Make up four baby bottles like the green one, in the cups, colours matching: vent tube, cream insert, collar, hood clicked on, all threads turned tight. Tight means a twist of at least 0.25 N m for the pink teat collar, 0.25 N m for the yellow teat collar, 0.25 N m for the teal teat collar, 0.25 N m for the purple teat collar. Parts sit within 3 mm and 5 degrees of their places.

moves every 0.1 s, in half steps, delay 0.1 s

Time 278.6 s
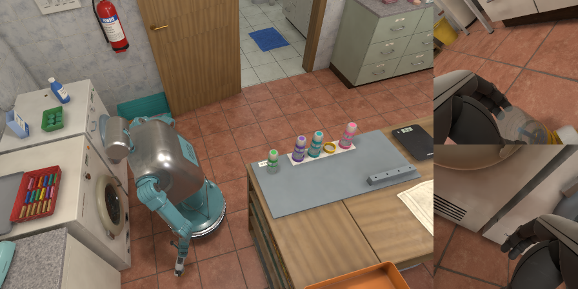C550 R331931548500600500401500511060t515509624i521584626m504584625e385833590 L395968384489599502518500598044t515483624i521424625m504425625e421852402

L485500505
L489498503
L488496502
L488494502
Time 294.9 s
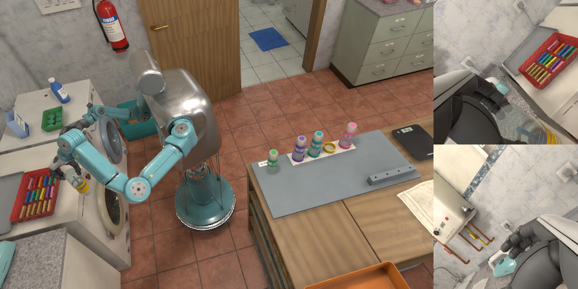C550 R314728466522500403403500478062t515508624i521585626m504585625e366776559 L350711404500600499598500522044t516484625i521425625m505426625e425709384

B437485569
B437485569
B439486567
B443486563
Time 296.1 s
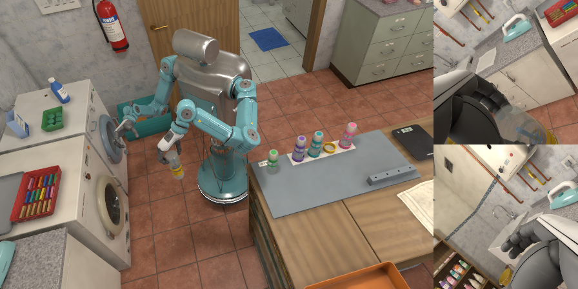C550 R379728460560500420420500440062t515508624i521585626m504585625e389776566 L437711418500600499580501560044t514484624i521425625m505426625e513709430

B494516522
B489524532
B485531541
B482537550
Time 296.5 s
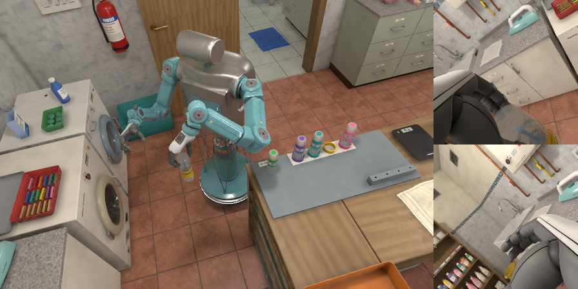C550 R398728448568500426426500432062t515508624i521585626m504585625e398776555 L460711412500600499574500567044t514484624i521425625m505426625e535709432

B480542558
Lt503477496i499513498 B477546565
B475550570
B473553573
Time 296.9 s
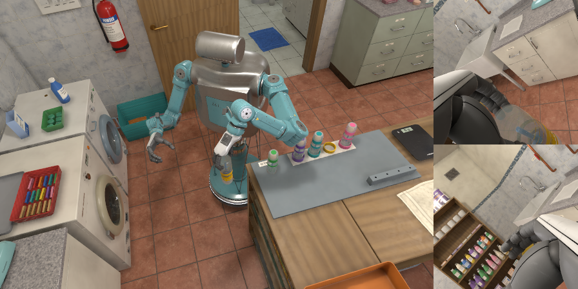C550 R437728433579500439439500421062t515508624i521585626m504585625e422776536 L504711408500600499562500579044t515484624i520425625m505426625e580709442

B472554576
B472555577
B472555577
B473553575
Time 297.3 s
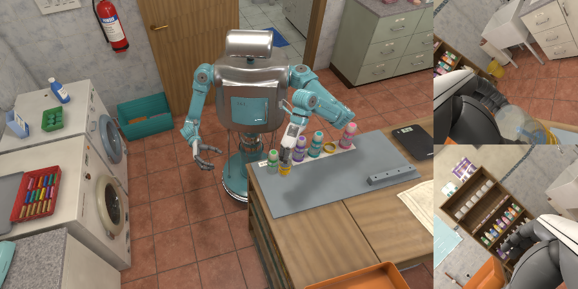C550 R494728423591500459459500409062t515508624i521585626m504585625e455776520 L565711415500600499541501591044t516484625i520424625m505426625e632709466

B474551572
B476548567
Lt501478495i500514497 B478545561
B481540555
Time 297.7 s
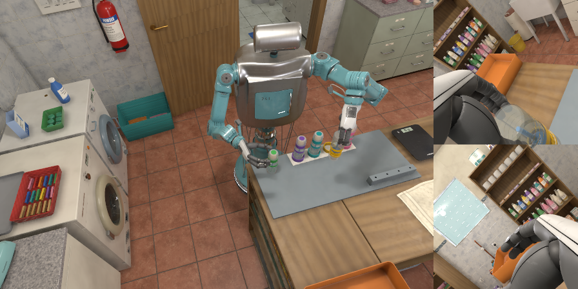C550 R553728428598500482482499402062t515508624i521585626m504585625e487776512 L624711436500600499518501598044t515484625i520424625m505426625e671709497

B484534547
B487527538
B491520528
B494513518
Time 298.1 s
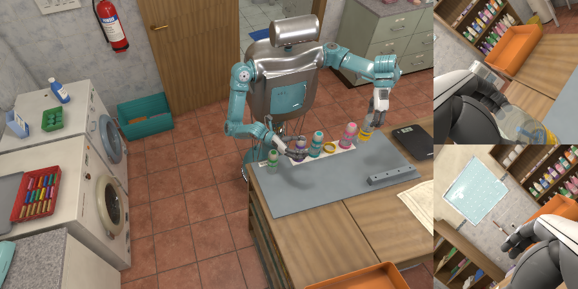C550 R580728435600500494494499400062t515508624i521585626m504585625e506776511 L649711452500600499507501600044t515484624i521425625m505426625e690709518

B498506508
hold
hold
hold
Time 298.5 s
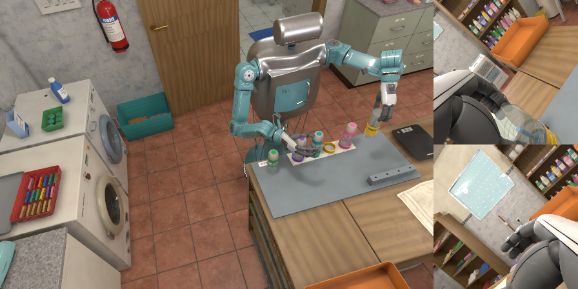C550 R584728436600500496496500400062t515508624i521585626m504585625e508776511 L654711454500600500504500600044t515484624i521425625m505426625e692709521

hold
hold
hold
L497502497500500506500
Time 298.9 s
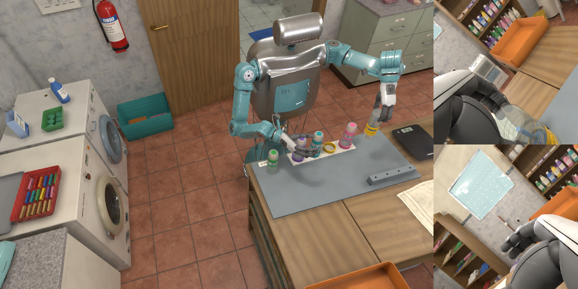C550 R584728436600500496496500400062t515508624i521585626m504585625e508776511 L654711454501600500504500600044t515484624i521425625m505426625e692709521

L494504493500500515500
L491508490502500522500
L488510487502500529500
L487514485501500533500
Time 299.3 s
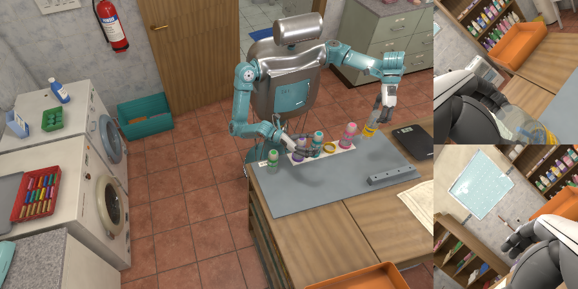C550 R584728436600500496496500400062t515508624i521585626m504585625e508776511 L652713453488599500504500600044t515484624i521425625m505426625e692712521

L485514484502500535500
L485516484503500537500
L482516482501500537500
L484516482501500537500
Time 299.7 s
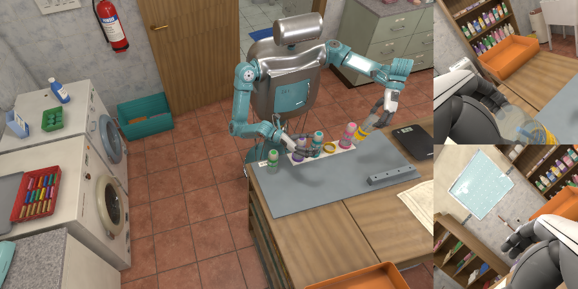C550 R584728436600500496496500400062t515508624i521585626m504585625e508776511 L647716449459591501504500600044t515484624i521425625m505426625e692720522

L485516484501500537500
L485516484503500539500
L483516484503500539500
L482518482503498537500
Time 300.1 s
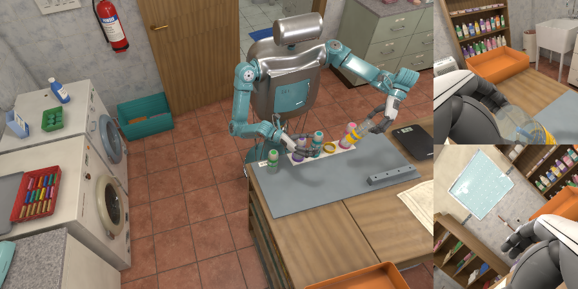C550 R584728436600500496496500400062t515508624i521585626m504585625e508776511 L643719445435576503505500600044t515484624i521425625m505426625e690728523

L482518482501498537500
L482518482501500537500
L483518484503500537500
L483520484503500537500
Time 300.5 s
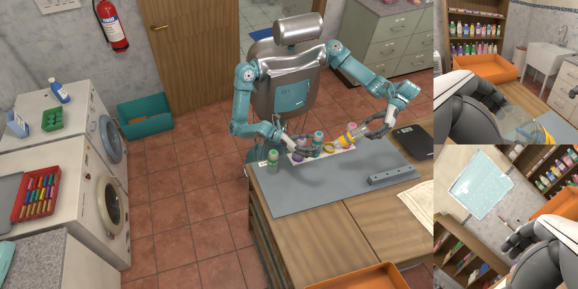C550 R584728436600500496496500400062t515508624i521585626m504585625e508776511 L638722441417556503504500600044t515484624i521425625m505426625e687737523

L480520483501500537500
L480520483501500539500
L480518483503500539500
L480520483503500537500
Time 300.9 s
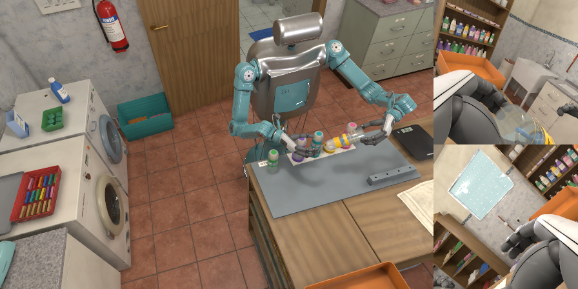C550 R584728436600500496496500400062t515508624i521585626m504585625e508776511 L634725438405530504504500600044t515484624i521425625m505426624e681747524

L480520483502500535500
L481518485501500533500m501507498
L484514488501500531500
L485512492501500525500
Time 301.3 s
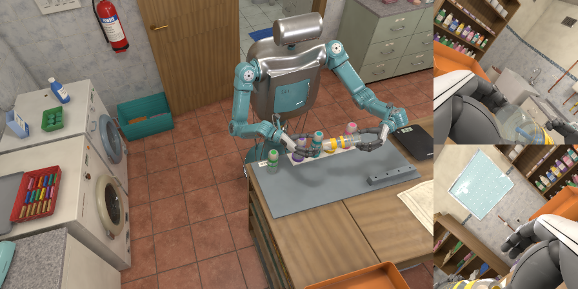C550 R584728436600500496496500400062t515508624i521585626m504585625e508776511 L630728435400509504504500600044t515484624i521425625m505426624e673754524

L489508493501498516500
L494504495502500508500
L499500498501500504500
L500500500
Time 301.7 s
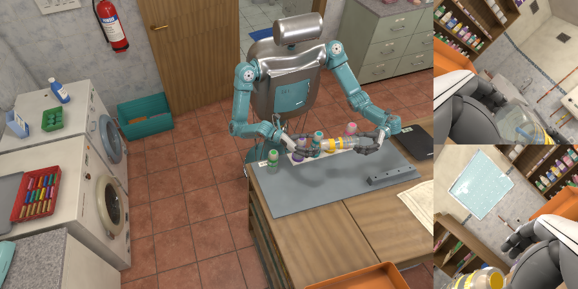C550 R584728436600500496496500400062t515508624i521585626m504585625e508776511 L628729433400498504504500600044t515484624i521425625m505426624e670756524

hold
hold
hold
R514510498500500494500
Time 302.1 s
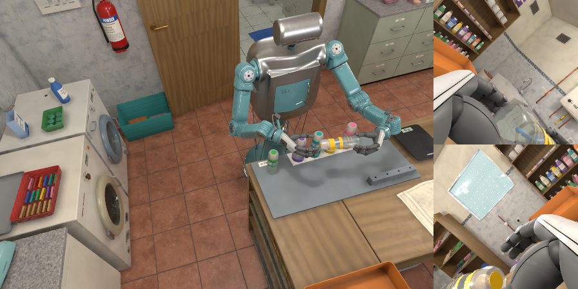C550 R585728436600499496496499400062t515508624i521585626m504585625e508776511 L628729433400498504504500600044t515484624i521425625m505426624e670756524

R530518495498500488500
R543518496498498488500
R547510496499498490500e527504500
R549502498500500494500e522498489
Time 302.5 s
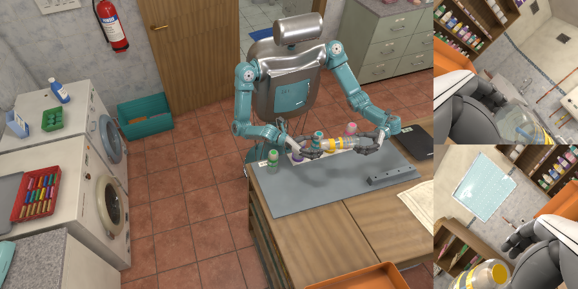C550 R592731435600491497497499400062t515508624i521585626m504585625e514777512 L628729433400498504504500600044t515484624i521425625m505426624e670756524

R549498498e520494484
R548496498e520492482
R541496498e516492483
R523498499e509496489
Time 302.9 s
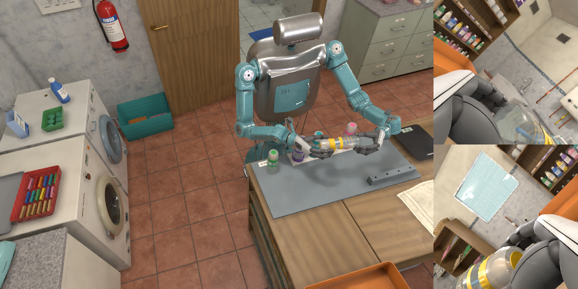C550 R603730435599490497497499400062t515508624i521585626m504585625e518776509 L628729433400498504504500600044t515484624i521425625m505426624e670756524

hold
R500500500
hold
Rt500503500i500498500m500497500
Rt500505500i500496500m500495500
Rt500505500i500496500m500495500e490496495
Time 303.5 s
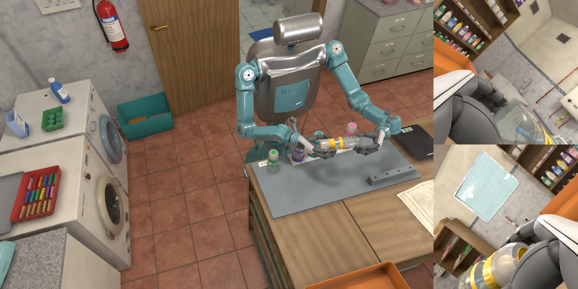C550 R603730435599491497496499400058t515510624i521583626m504583625e518776508 L628729433400498504504500600044t515484624i521425625m505426624e670756524

Rt500505500i500495500m500495500
Rt500504500i500495500m500495500
Rt500504500i500495500m500495500
Rt500504500i500495500m500495500
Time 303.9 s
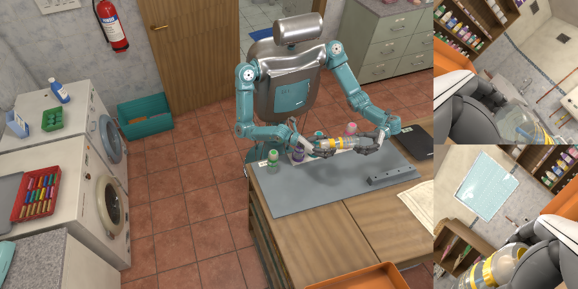C550 R603730435599491497496499400046t515516624i521577626m504577625e517775508 L628729433400498504504500600044t515484624i521425625m505426624e670756524

Rt500504500i500494500m500495500 Lt503477496m500507499
Rt500504500i500494500m500495500
Rt500501500i500499500m500499500
Rt500509499i500495499m500498499
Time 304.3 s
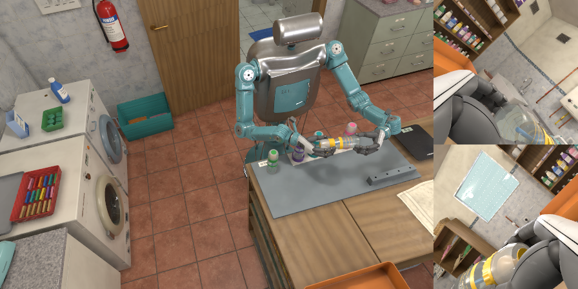C550 R603730435599491497496499400042t515517625i521574626m504574626e517775508 L628729433400498504504500600044t515484624i521425625m505426625e670756524

Rt501517497i499490498m500496499
Rt501522495i499486497m500493498
hold
Rt501522495i500485496m501491497
hold
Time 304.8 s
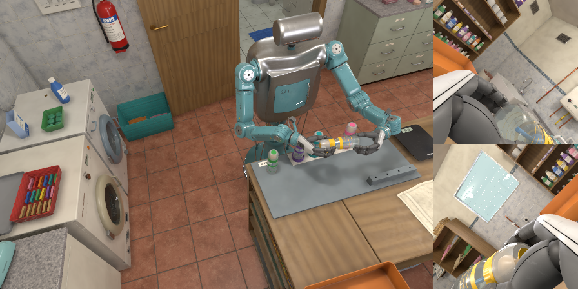C550 R603730435599491497496499400039t515519624i521573626m504573625e517775508 L628729433400498504504500600044t515484624i521425625m505426625e670756524

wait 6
Lt501488498i499507499m500504499
Lt501500500i500501500m500501500
Lt500501500i500499500m500499500
Lt500501500i500498500m500498500
Lt500501500i500498500m500497500
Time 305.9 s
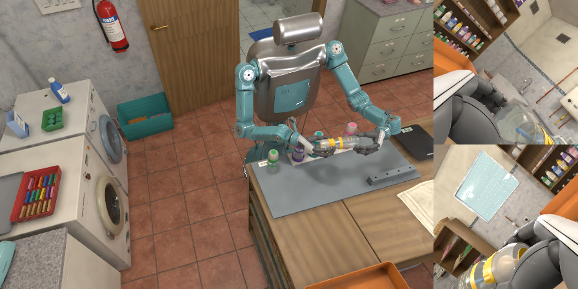C550 R603730435599491497497500400039t515519624i522572625m504573625e517775508 L628729433400498504504500600048t515486625i521423625m505424625e670756524

Lt500502500i500497500m500497500
Lt500507500i500492500m500491500
R500500500 Lt500510500i500489500m500488500
Lt500508500
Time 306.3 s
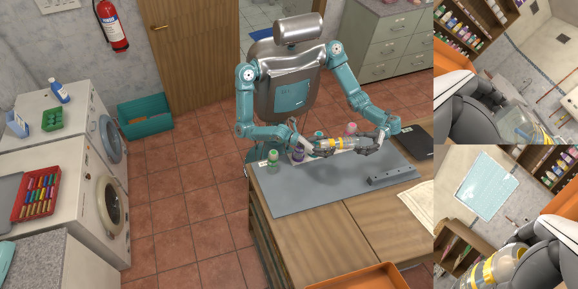C550 R603730435600491497496499400039t515519624i522572625m504573625e517775508 L628729433400498504504500600058t515490625i521417626m505418625e670756524

Rt503522495m500491498
hold
hold
hold
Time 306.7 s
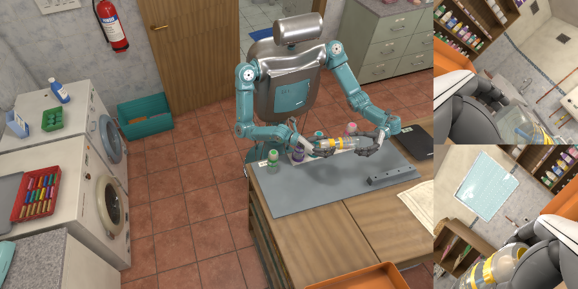C550 R603731435599491497496499400039t516519624i522572625m504573625e517775508 L628729433400498504504500600071t515497625i521411625m505411625e670756524

Lt500499500
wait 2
L511500501
L529500500
L543500498499500498500
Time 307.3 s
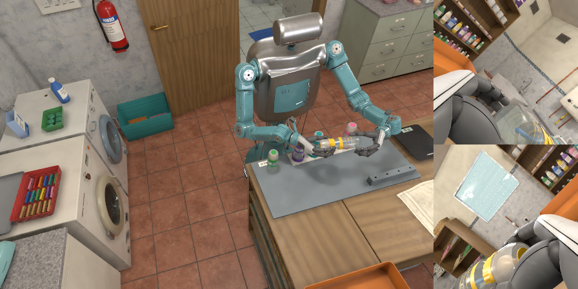C550 R603730435599491497496499400039t516519624i522572625m504573625e517775508 L630729434400498504504500600070t515496625i521411625m505411625e671755524

L549500496499500496500
R502500501501500504500 L546500499498500488500
R507500504501498510500 L536498502499500477500
R513498509499496519500 L529496506499500469500
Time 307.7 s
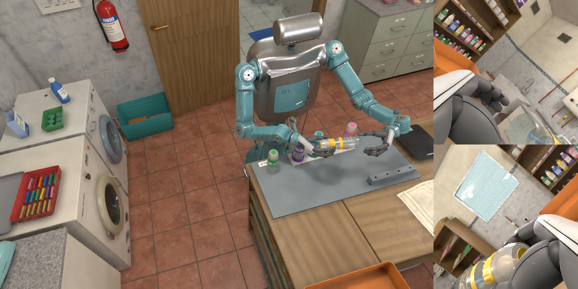C550 R604731435600493497497500400039t516519624i522572625m504573625e517775507 L640729433400504504504500600070t515496625i521411625m505411625e676750523

R516500512501496525500 L528496508498500465500
R516500512500496529500 L527496513497502463500
R519500513501494531500 L525496520497504461500
R520500513501494531500 L521496523497506461500
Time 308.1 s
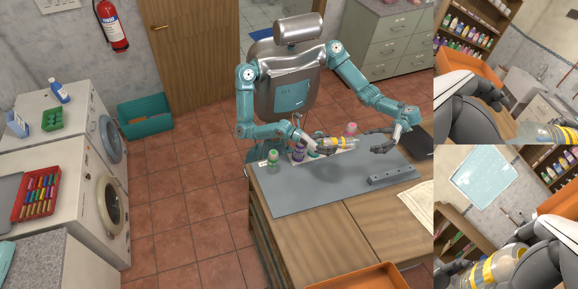C550 R608731438599515501501500400038t516519624i522572625m504573625e518771501 L646729436406533505505501600070t515496625i521411625m505411625e683744524

R521500515499494532500 L518498524497510463500
R521498515499494532500 L516498525497514463500
R520498513499494532500 L514498525496518466500
R520500513499494532500 L516498525495520468500
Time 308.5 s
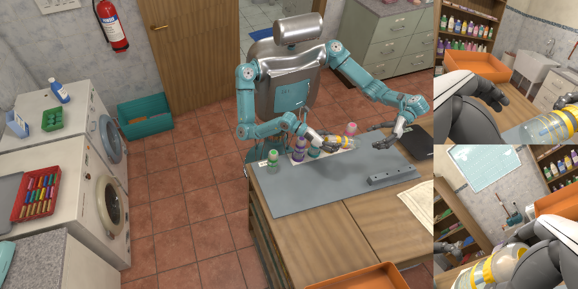C550 R611732441594534504504500400038t516519624i522572625m504573625e520765493 L650730441417555511513500599070t515496625i521411625m505411625e687737523

R521500515499494532500 L516500525493520469500
R521500515499494532500 L514500525493522469500
R523500514499494532500 L511498524491524469500
R524500516497494532500e518452463 L511500524490524472500
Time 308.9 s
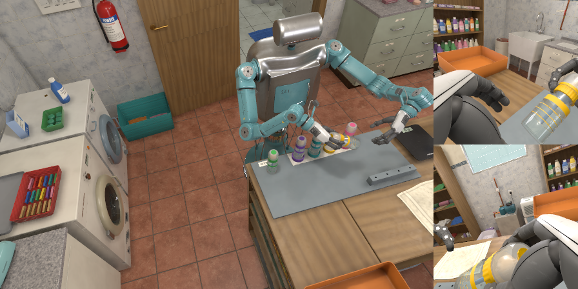C550 R616733444581558508509500400038t516519624i522572625m504573625e525757485 L654730448437575520531500595070t515496625i521411625m505411625e689731522

R522500517497494530500e511442459 L513500523490524474500
R521500515497494530500e509436460 L515502523488526474500
R521500515497494532500e514434462 L515504523489528476500
R522500517497494532500e524438470 L516504520487528479500
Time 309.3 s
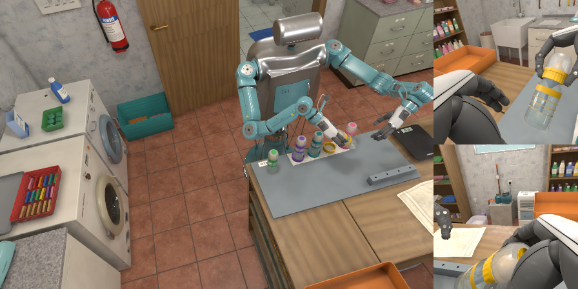C550 R620734447567574509513500401038t516519624i522572625m504573625e528744477 L657731452454586523546501589070t515496625i521411625m505411625e690727522

R522502517497494530500e529444477 L518506518485528479500
R522502517495494531500e529440479 L517508516485530479500
R520502519495494531500e532434482 L519510513486530481500
R520502519495494531500e531434486 L520512511485530484500
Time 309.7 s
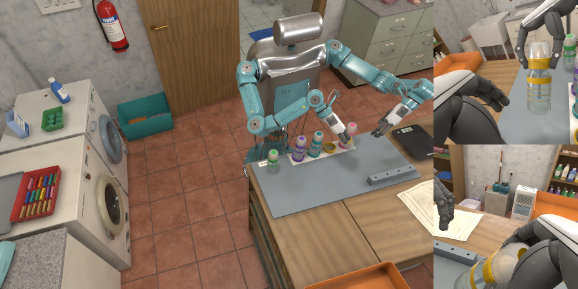C550 R624735451545589508518500402038t516519624i522572625m504573625e534731472 L662733456476595521566501575070t515496625i521411625m505411625e691726523

R520502519495494531500t500522495i498486497e533434490 L521512508485532486500
R518504520495494531500e536436495 L523514506486532488500
R518504520495496531500e540438501 L522514504486534488500
R517504522495496531500e541440504 L521514502484534490500
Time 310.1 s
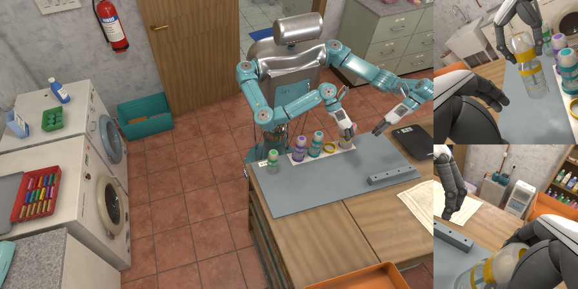C550 R627737456523597505522500402039t515519624i521572625m504573625e542717471 L667737457490598514582500557070t515496625i521411625m505411625e692724523

R515506523494494529500e542442508 L521516500485534492500
R514508527493494527500e537448512 L521516500486534494500
R510510534494496523500e533456513 L521516500486536494500e504484501
R503516551496496516500e522462510 L521514500488534495500e506480500
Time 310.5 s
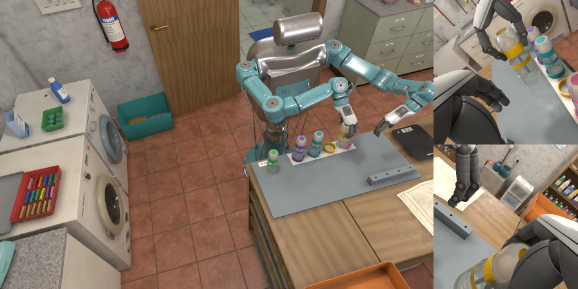C550 R629738460505600501525500403039t515519624i521572625m504573625e550706474 L672740457497600506593501537070t515496625i521411625m505411625e692723522

R493526569e506460505 L520512498491530497500e498484494
R488540570e499464502 L515512500493526498500e495488491
R486556558e501492502 L510508499496520499500e496488493
R491560538e504518499 L508506500498514501500e496490495
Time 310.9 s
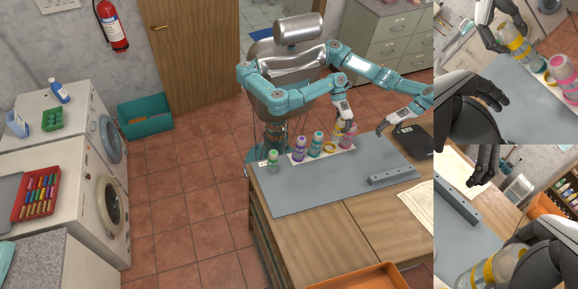C550 R627746474500600500526500403039t515519624i521572625m504573625e551700474 L676742457499600500599501516070t515496625i521411625m505411625e691720521

R499554517
R501536504
R500516500
hold
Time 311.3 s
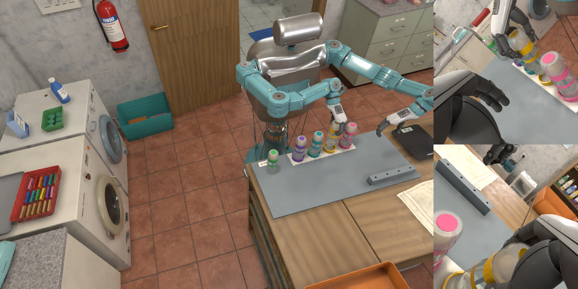C550 R627756477500600500526500403039t515519624i521572625m504573625e552704474 L676743457499600499599501511070t515496625i521411625m505411625e691719521

hold
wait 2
R502504501
R506512500
R506518500
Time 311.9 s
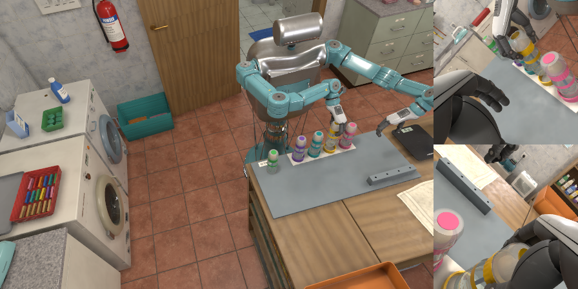C550 R627757477500600501526501403039t515519624i521572625m504573625e552705474 L676743457499600499599501511070t515496625i521411625m505411625e691719521

R504522499
R502524499
R500526500
R500526500
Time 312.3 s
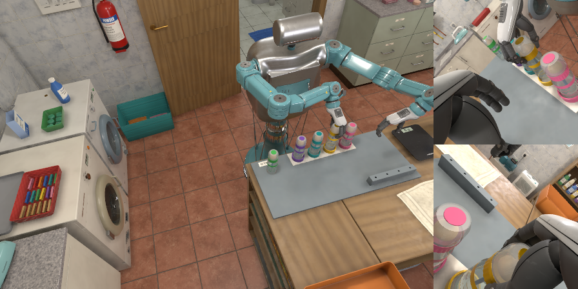C550 R628762477500600501526501403039t515519624i521572625m504573625e553708475 L676743457499600499599501511070t515496625i521411625m505411625e691719521

R500524500
R500520500e498526501
R500516500e498530501
hold
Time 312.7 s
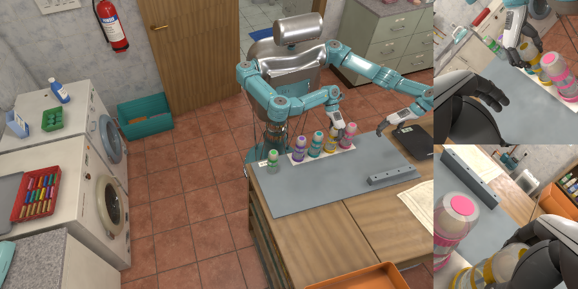C550 R628766477500600501526501403039t515519624i521572625m504573625e553713475 L676743457499600499599501511070t515496625i521411625m505411625e691719521

hold
R500500500
hold
Rt500517497i500489498m501493499
Rt500506499i500496499m500498499
